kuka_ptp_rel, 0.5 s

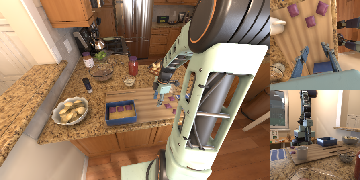R joints 21 15 6 120 0 41 72, 434 -103 1020, 8 1 -100, -100 -5 -8, 56. Torso joints 411. Base. Camera 2 122 1552, 72 -12 -68, -16 -99 0

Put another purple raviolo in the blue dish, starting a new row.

PTP_REL {A1 6.60, A2 9.13, A3 -3.48, A4 -9.19, A5 -0.76, A6 3.65, A7 -10.83}
